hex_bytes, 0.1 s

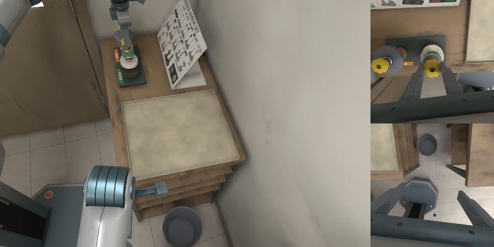R -92 678 121, 0 100 0, 7 0 -100, 128. L -203 777 886, -1 100 0, 34 0 -94, 39. Base. Camera 1020, 7 85 51, 100 -8 0

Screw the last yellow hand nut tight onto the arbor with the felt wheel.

8008008008008008000007FF800807805800A89C19800800800
